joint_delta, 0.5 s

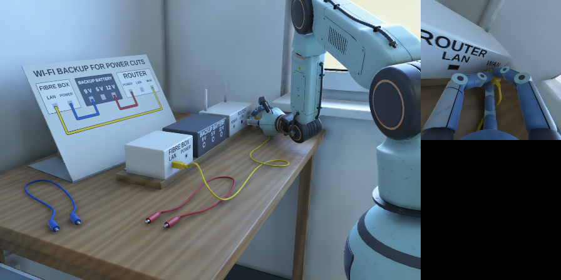R joints 54 56 103 160 73 -80, 427 -544 827, 82 -57 -10, -57 -82 6, 4, tips 0 -6 142, 12 4 145, -11 4 144. Torso joints 185. Base. Camera 3 685 1144, 41 -86 -29, -90 -43 0

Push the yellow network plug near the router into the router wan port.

R507484531494515497523t500484506i506507501m492509504 B500500500
